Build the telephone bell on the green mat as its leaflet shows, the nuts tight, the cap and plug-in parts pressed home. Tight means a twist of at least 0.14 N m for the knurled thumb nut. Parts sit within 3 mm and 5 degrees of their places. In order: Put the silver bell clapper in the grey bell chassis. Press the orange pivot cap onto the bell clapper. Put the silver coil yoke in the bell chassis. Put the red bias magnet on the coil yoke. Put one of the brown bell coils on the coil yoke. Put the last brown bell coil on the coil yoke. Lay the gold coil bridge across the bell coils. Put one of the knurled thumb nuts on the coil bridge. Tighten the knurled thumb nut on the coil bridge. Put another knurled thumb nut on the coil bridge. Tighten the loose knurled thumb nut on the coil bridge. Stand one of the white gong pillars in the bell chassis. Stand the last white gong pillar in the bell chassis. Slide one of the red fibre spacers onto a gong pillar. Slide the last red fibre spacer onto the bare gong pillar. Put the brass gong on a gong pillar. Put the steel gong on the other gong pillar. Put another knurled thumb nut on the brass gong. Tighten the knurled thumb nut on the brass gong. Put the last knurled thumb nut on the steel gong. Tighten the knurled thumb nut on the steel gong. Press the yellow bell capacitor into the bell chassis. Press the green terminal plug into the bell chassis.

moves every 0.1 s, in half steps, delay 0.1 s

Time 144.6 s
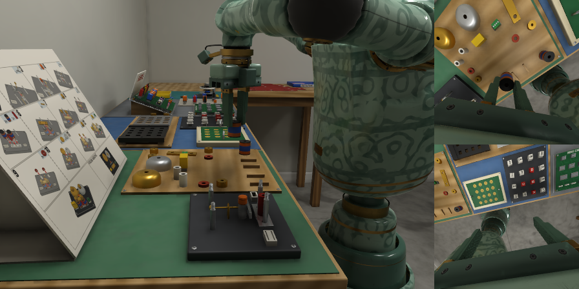C516 R518496533501600500494500600110e539471595 L506543427500600500576500565029e533488360

L513500407498506500500
L513500407498506500500
L513500407
L513498407500504498500
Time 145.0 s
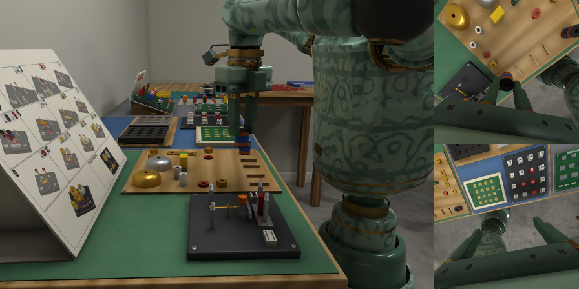C516 R518496533501600500494500600110e539470595 L509543410499600500579500562029e545489350

L515500407498506498500
L513500407498506500500
L513500407498504500500
L513498407498504500500
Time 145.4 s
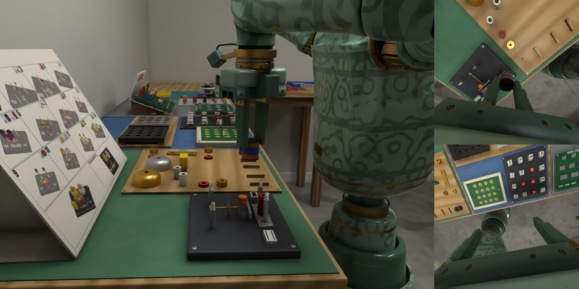C516 R518496533501600500494500600110e539470595 L512543387500600500581500559029e566491340

L513498409500504500500
L512500413500504498500
L511502422498504498500
L508508442498504500500
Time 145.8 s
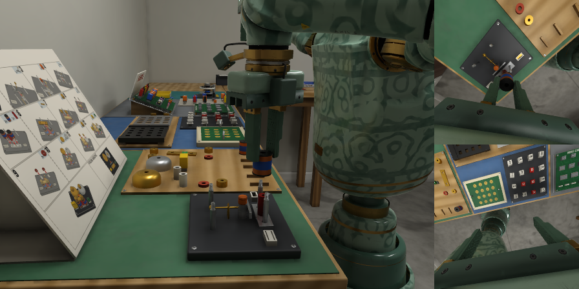C516 R518496533501600500494500600110e539470595 L514543369500600500583499556029e579494337

L505512467
L502510484
L501504492
hold
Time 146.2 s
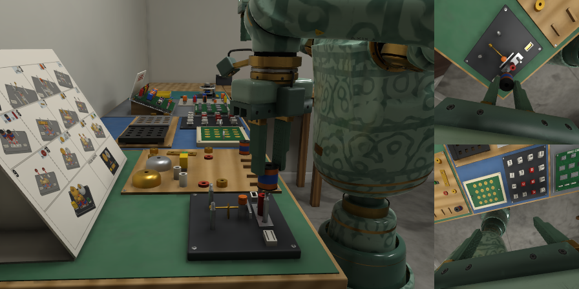C516 R518496533501600500494500600110e539470595 L515545364500600500583500555029e582495337

hold
hold
L500502502
L500506502
L500512500
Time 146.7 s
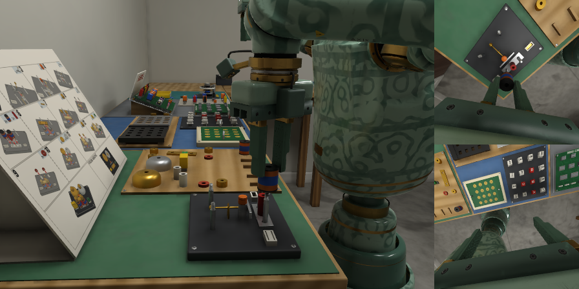C516 R518496533501600500494500600110e538470595 L515546364500600500583500555029e582495337

L500516500
L502516500
L502516500
L502524502
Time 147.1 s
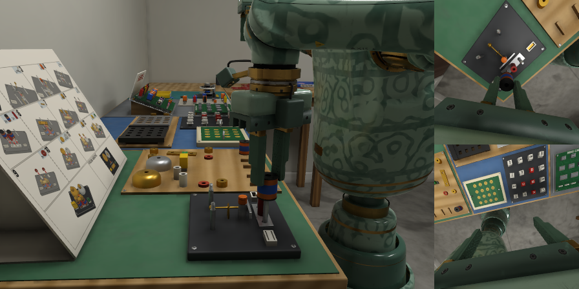C516 R518496533501600500494500600110e538470595 L515550364500600500583500555029e582496337

L500532502
L500536500
L500532500
L500522500
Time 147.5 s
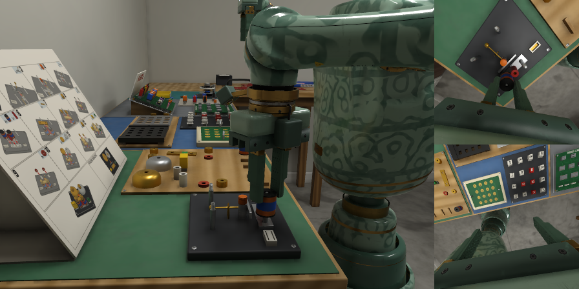C516 R518496533501600500494500600110e538470595 L515556364500600500583500555029e582496337

L502512500
L502506500
hold
hold
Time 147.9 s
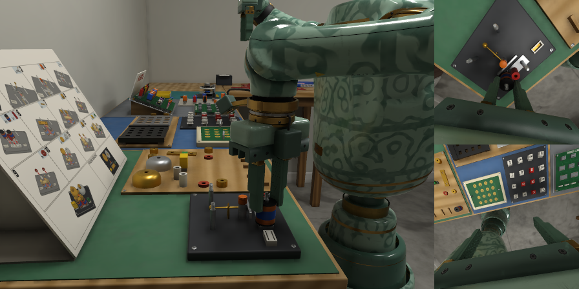C516 R518496533501600500494500600110e538470595 L515559364500600500583500555029e582497337

L500500500500500500510
L500500500500500500508
hold
hold
L502490502
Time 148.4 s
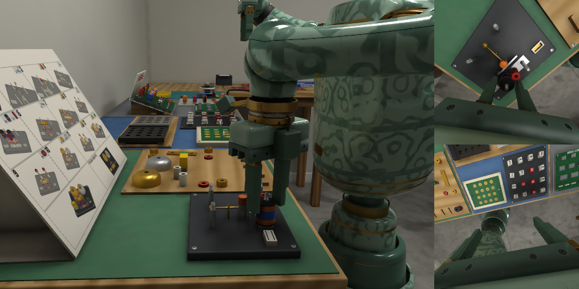C516 R518496533501600500494500600110e538470595 L515559364500600500583500555039e581497337

L502474500
L501458508
L499450522
L501460546
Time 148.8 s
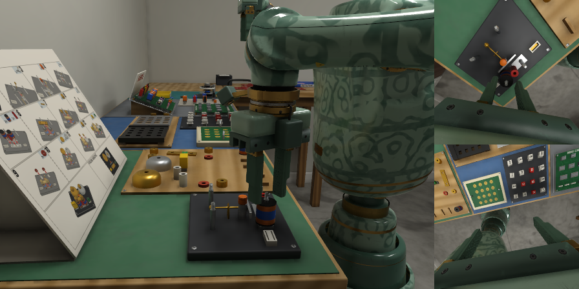C516 R518496533501600500494500600110e538470595 L515554365500600500583500555037e582496337

L501480575
L499494595500500500505e445480508
L499500603e434480516
L501500605
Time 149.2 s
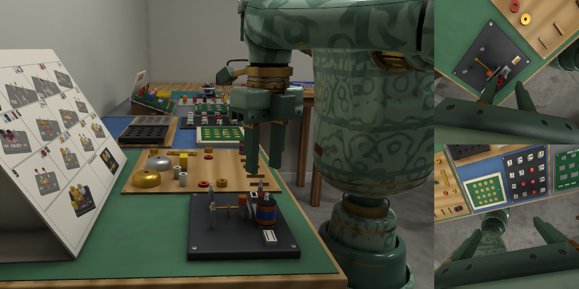C516 R518496533501600500494500600110e538470595 L515549382500600499583501555042e570492339

L501500607
L499500607
L499500609
L501500609
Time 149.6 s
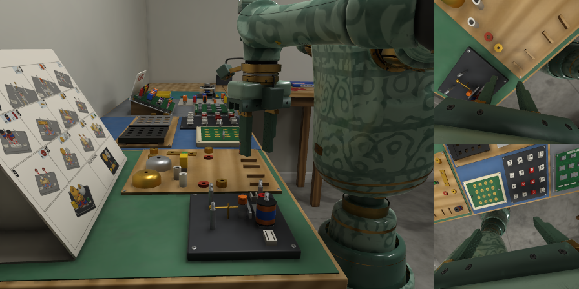C516 R518496533501600501494500600110e538470595 L515549402500600499583501555042e556491344

L501500607
L499500607
L499500609
L499500609
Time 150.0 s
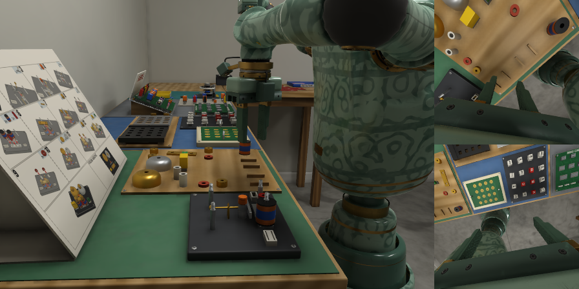C516 R518496533501600501494500600110e538470595 L515549425500600499583501555042e536490357

L499500609
L501508607
L500524603
L498534585
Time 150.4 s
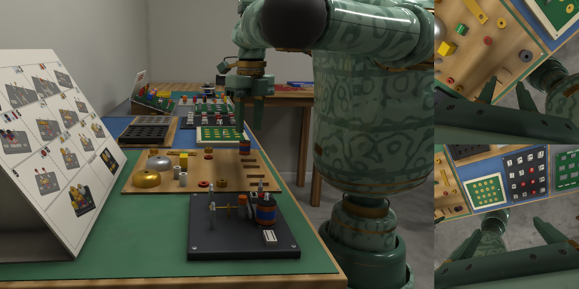C516 R518496533501600501494500600110e538470595 L515550449500600499583501555042e520491377

L498534557
L498526531
L500514514
L501506506
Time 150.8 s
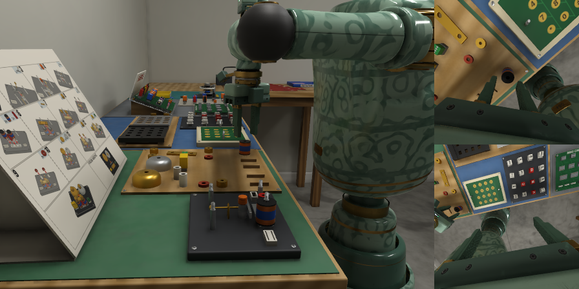C516 R518496533501600500494500600110e538470595 L514557462500600499583501555042e514497391

hold
hold
hold
L502510500500498500500
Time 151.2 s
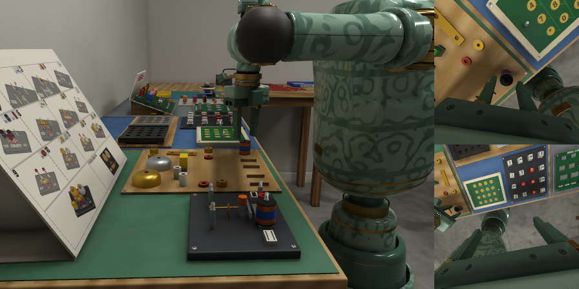C516 R518496533501600500494500600110e538470595 L514557463500600500583501555042e514497391

L502522500
L500524500
L500518500
L500510498
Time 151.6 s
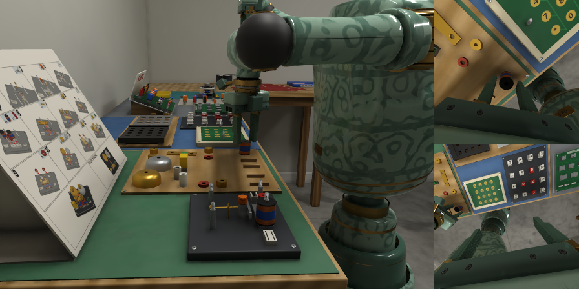C516 R518496533501600500494500600110e538470595 L514561463500600500583501556042e514499391

hold
L502500500
L502500500500500500482
hold
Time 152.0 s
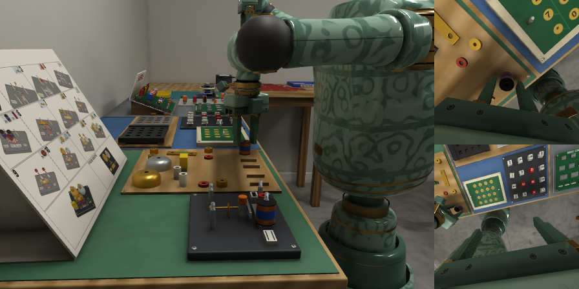C516 R518496533501600500494500600110e538470595 L514562462500600500583501556029e514500391

L500498500
hold
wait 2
L502486498
L501472492
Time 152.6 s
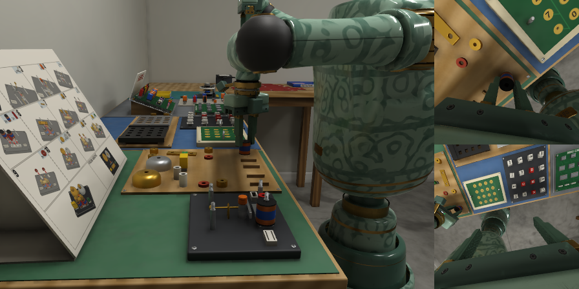C516 R518496533501600500494500600110e538470595 L514561462500600500583501556029e514499391

L500454474
L501442453
L503436433
L502440417
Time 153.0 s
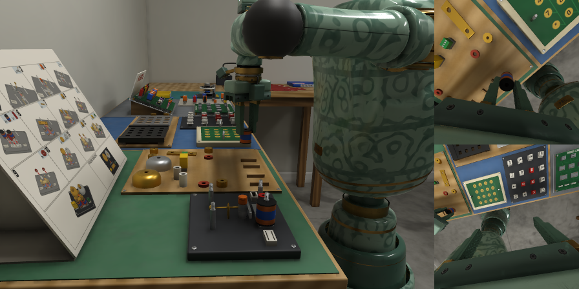C516 R518496533501600500494500600110e539470595 L514550453499600500583501556029e518492381

L499454411
L501472409
L501488409
L501498409
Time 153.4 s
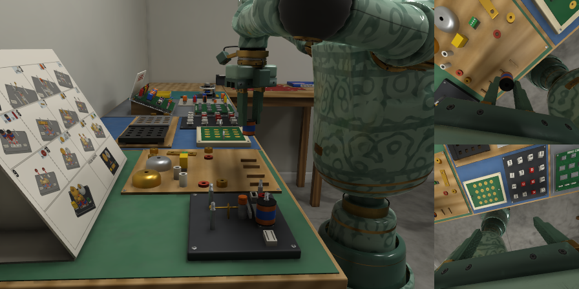C516 R518496533501600500494500600110e539470595 L514543434500600500583500556029e531487363

L501500407
L501500409
L501500409
L501498409498502500500
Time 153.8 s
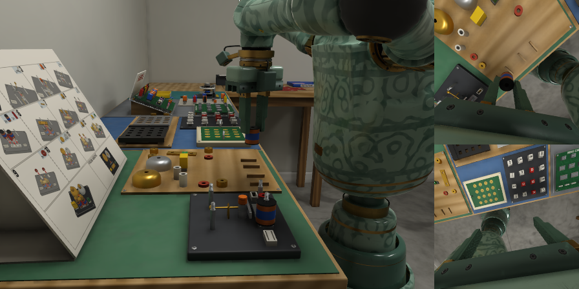C516 R518496533501600500494500600110e539470595 L514543416500600500583500556029e543488352

L501498409
L499500409
L499500409
L501500409
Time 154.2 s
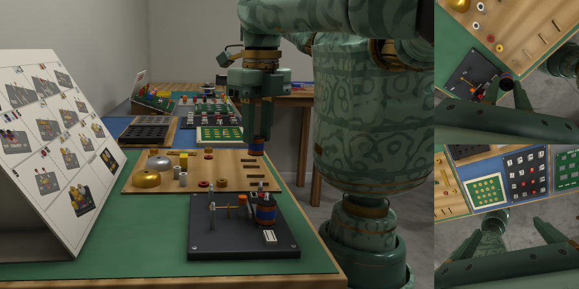C516 R518496533501600500494500600110e539470595 L514543395500600500583500555029e563490341

L500500413
L501502423
L500506445
L499510468
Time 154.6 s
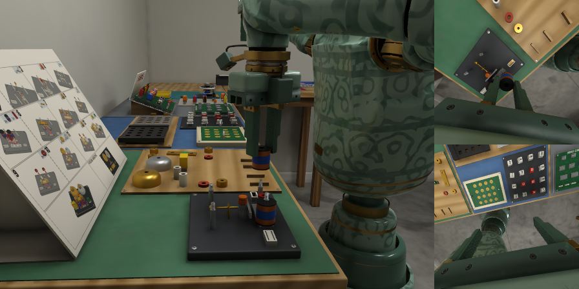C516 R518496533501600500494500600110e539470595 L515544379500600500583500555029e574493338

L500508484
hold
L500500498
L500500500
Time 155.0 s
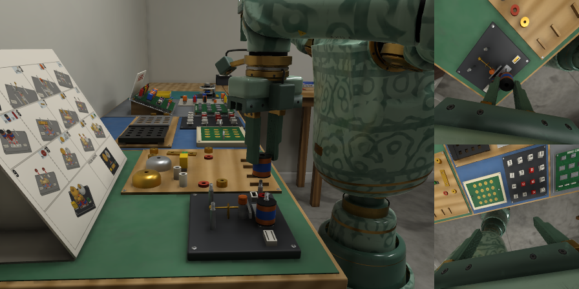C516 R518496533501600500494500600110e538470595 L514545376500600500583500555029e575493338

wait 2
L502502500
L502506500
L502512502
L500516502
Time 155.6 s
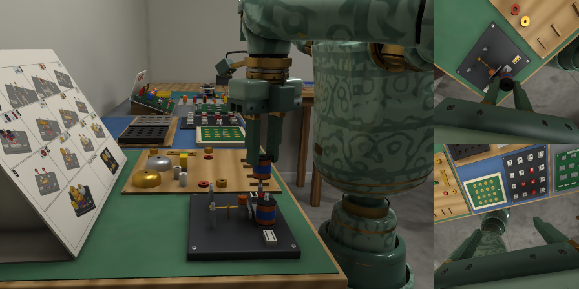C516 R518496533501600500494500600110e538470595 L514546377500600499583500555029e575494338

L500516500
L500518500
L502524500
L502532500
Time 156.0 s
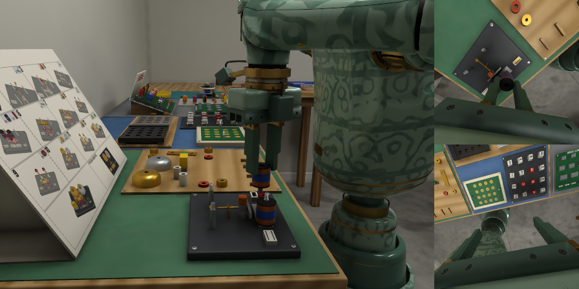C516 R518496533501600500494500600110e538470595 L514551377500600499583500555029e575495338

L502534500
L500532500
L500522500
L502512500
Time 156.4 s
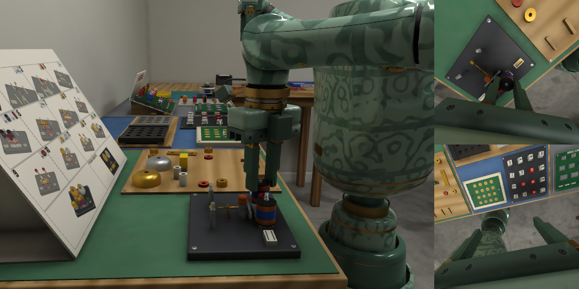C516 R518496533501600500494500600110e538470595 L514558377500600499583500555029e575496338

L502506500
hold
hold
L500500502500500498510
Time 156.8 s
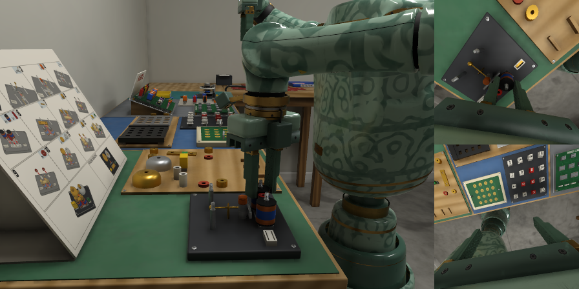C516 R518496533501600500494500600110e539470595 L514559376500600500583500555029e575496338

L500500502500500498508
hold
L502498500
L502496500
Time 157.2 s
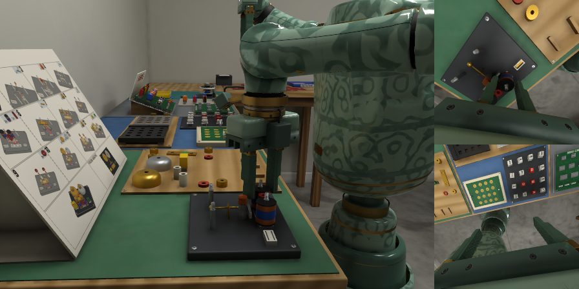C516 R518496533501600500494500600110e538470595 L514559377501600499583500555037e574496338

L500484500
L498468502
L495456511500498500500
L489452524500492500500
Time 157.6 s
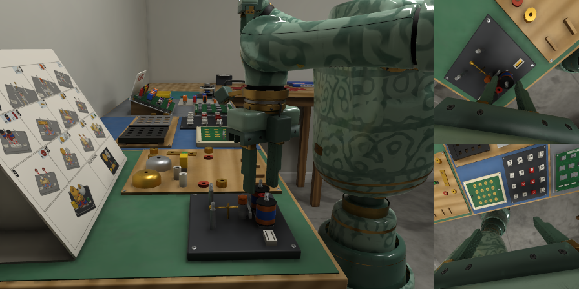C516 R518496533501600500494500600110e538470595 L514555377501600499583500555037e574495338

L478468548500484500500e453476511
L467488567500478500497e428478522
L459496583500474500500
L456500589502472502500
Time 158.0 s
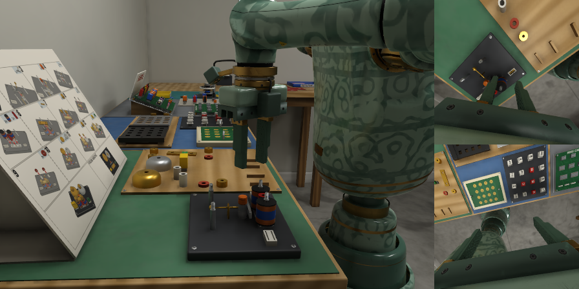C516 R518496533501600500494500600110e538470595 L510549386501600499577500564034e565491340

L456500591502472502500
L458500591500472500500
L456498591500472500500
L454500591502470502500
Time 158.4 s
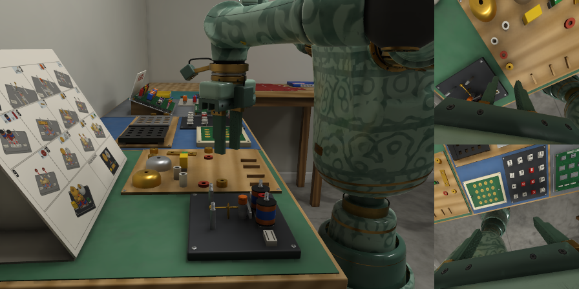C516 R518496533501600501494500600110e538470595 L499549408501600499560500580034e541490353

L456500589502470502500
L456500589500472502500
L456498591500472502500
L456498589500470502500
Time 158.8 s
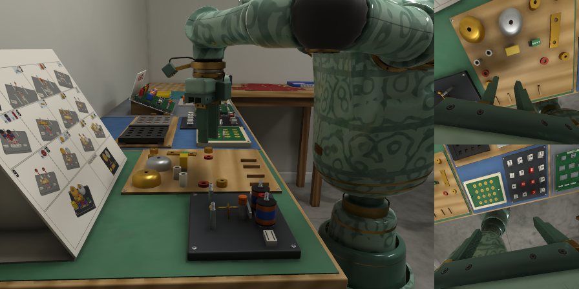C516 R518496533501600501494500600110e538470595 L489549428500600499541501591034e525492369

L456500589500470502500
L456504589502472502500
L456518585502474502500
L460530576500476502500
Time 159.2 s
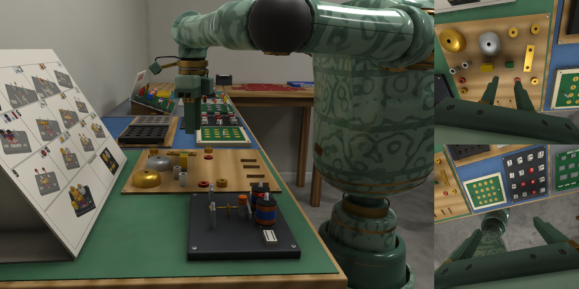C516 R518496533501600500494500600110e538470595 L480550447500600500520500598034e515494388

L471534555500482502500
L482528533500488502500
L492518515
L497508505
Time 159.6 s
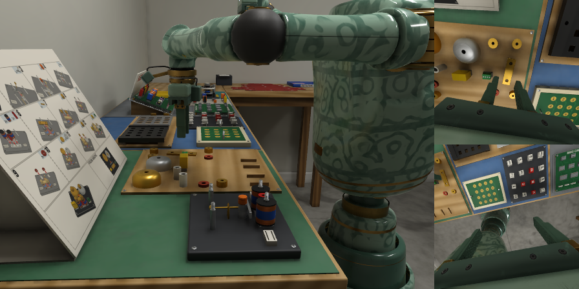C516 R518496533501600500494500600110e538470595 L474557458500600499508501600034e513498398

L498502502
L500500500500500500500
hold
hold
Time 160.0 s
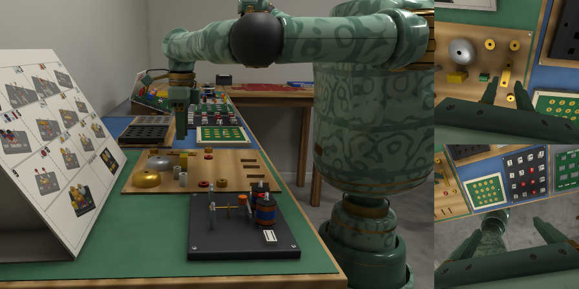C516 R518496533501600500494500600110e539470595 L474557459500600499508501600034e512498398

hold
L500512500
L500528500
L500540498
L500544498
